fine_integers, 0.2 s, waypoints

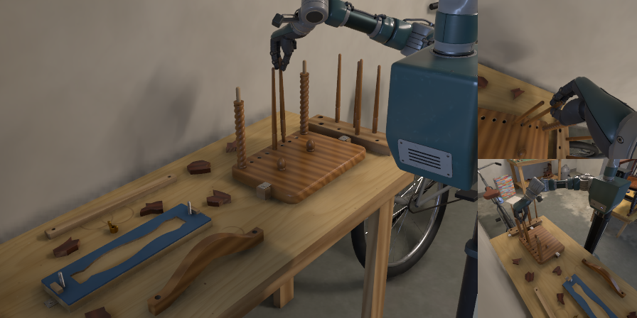R 620 -195 1087, 11 -2 -99, 97 -24 11, 0, tips 15 38 124, 24 54 126, 6 51 124, -9 40 59, -20 38 54. Base. Camera -337 947 1558, 63 -63 -46, -72 -69 -5
62014,-19512,108681,24031,18843,1064,0,1516,3790,12386,2426,5433,12563,629,5110,12429,-938,4028,5871,-2039,3823,5393,0,0,0

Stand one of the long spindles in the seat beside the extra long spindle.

62106,-19117,108407,24034,18843,1062,0,1586,4379,12253,2290,4956,12398,628,5023,12384,-955,4054,5832,-1984,3810,5403,2,0,-2
